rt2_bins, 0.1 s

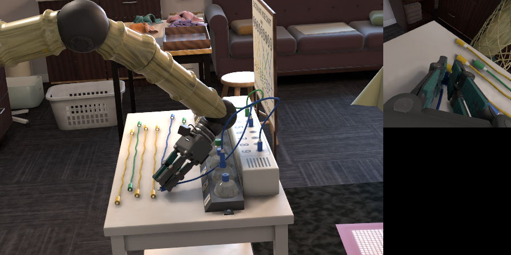R 705 -379 842, -78 -15 -61, -18 98 -2, 12. Base. Camera 303 -1841 1515, 30 90 -33, 94 -33 -6

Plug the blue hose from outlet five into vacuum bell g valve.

0 128 129 137 124 116 122 241 128 128 128
